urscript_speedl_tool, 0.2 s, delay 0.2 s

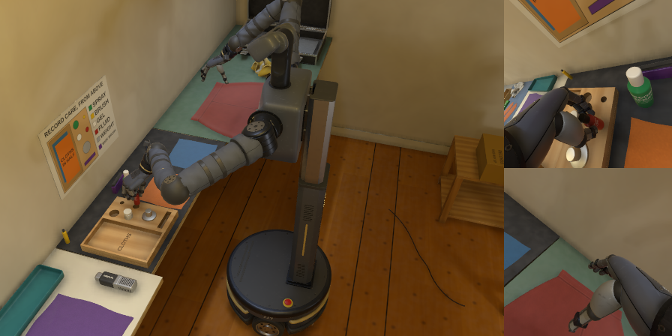R -167 1109 1956, 0 100 0, -97 0 24, 96, tips 15 -12 123, 21 106 124, 4 106 125, -13 107 122, -28 104 102. L -445 1257 1306, 0 100 -1, 92 1 40, 17, tips 15 -31 124, 23 -62 125, 6 -62 125, -10 -43 56, -22 -42 51. Base. Camera 1343, 1 65 76, 100 -1 0

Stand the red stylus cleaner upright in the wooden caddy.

speedl(in_tool([0.000, 0.000, 0.000, 0.00, 0.00, 0.00]), a=5) # right
rq_move(0) # right
set_thumb([0.000, 0.000, 0.000]) # right
set_index([0.000, 0.000, 0.000]) # right
set_middle([0.000, 0.000, 0.000]) # right
set_ring([0.000, 0.000, 0.000]) # right
set_little([0.000, 0.000, 0.000]) # right
speedl(in_tool([-0.012, -0.014, 0.005, -0.16, 0.17, 0.00]), a=5) # left
rq_move(250) # left
set_thumb([0.000, 0.000, 0.000]) # left
set_index([0.000, 0.000, 0.000]) # left
set_middle([0.000, 0.000, 0.000]) # left
set_ring([0.000, 0.000, 0.000]) # left
set_little([0.000, 0.000, 0.000]) # left
set_base([0.000, 0.000, 0.00])
